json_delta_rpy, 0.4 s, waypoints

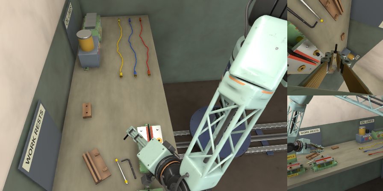R 717 385 137, 39 -80 -46, 52 -22 82, 12. Base. Camera 718 784 849, -7 -64 -77, -100 10 0

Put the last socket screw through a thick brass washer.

{"arm": {"position": {"x": -43.3, "y": 7.9, "z": 6.6}, "rotation": {"roll": -21.8, "pitch": 12.8, "yaw": 15.3}, "grip": 0.04}, "base": {"forward": 0.1, "left": 0.1, "turn_left": 0.0}}
